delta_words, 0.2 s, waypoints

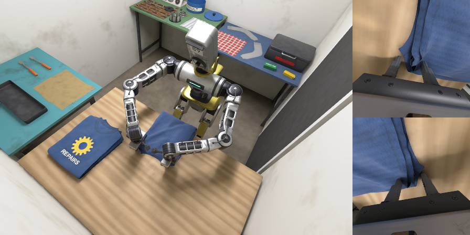R -133 1043 544, 7 99 13, -47 15 -87, 51. L 46 1044 447, 6 99 12, 48 -13 87, 52. Base. Camera 1841, 7 80 60, 100 -8 0

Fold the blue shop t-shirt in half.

R away 2 tipaway 1 close 5 L right 1 down 1 away 2 tipright 1 close 6 B500500500
